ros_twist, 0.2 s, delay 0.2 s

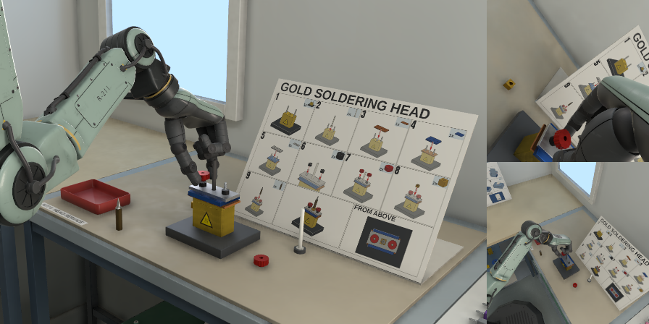R 538 159 984, 5 -30 -95, 99 17 0, 9, tips 19 39 149, 20 82 151, 8 52 90, -13 48 79. Camera -101 -682 1360, 63 71 -32, 76 -65 4

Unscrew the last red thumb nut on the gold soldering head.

twist: {linear: {x: 0.036, y: 0.048, z: 0.003}, angular: {x: 0.00, y: 0.00, z: 0.00}}
gripper: {position: 0.017}
thumb: {thumb_x: 0.000, thumb_y: 0.000, thumb_z: 0.000}
index: {index_x: 0.000, index_y: 0.000, index_z: 0.000}
middle: {middle_x: 0.000, middle_y: 0.000, middle_z: 0.000}
ring: {ring_x: 0.000, ring_y: 0.000, ring_z: 0.000}
